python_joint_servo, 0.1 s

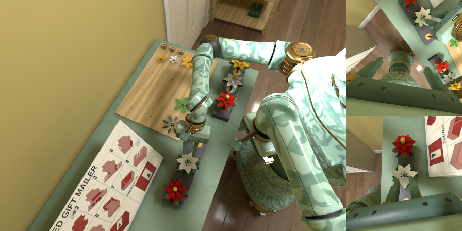R joints 102 35 -80 104 -119 82 -15, 571 -49 908, 24 44 -87, 88 -48 1, 24. L joints 137 18 -84 102 -99 122 -134, 412 28 1071, 0 0 -100, 0 -100 0, 110. Torso joints 183. Base. Camera 658 184 1696, -7 -45 -89, -97 24 -4
right.servo_j([1.786, 0.605, -1.395, 1.819, -2.074, 1.424, -0.267])
right.gripper.move(0.024)
left.servo_j([2.399, 0.313, -1.458, 1.781, -1.727, 2.126, -2.330])
left.gripper.move(0.110)
torso.move(0.183)
base.move(0.000, 0.000, 0.000)

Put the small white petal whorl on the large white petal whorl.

right.servo_j([1.809, 0.729, -1.367, 1.858, -2.001, 1.457, -0.360])
right.gripper.move(0.023)
left.servo_j([2.399, 0.312, -1.459, 1.780, -1.727, 2.126, -2.331])
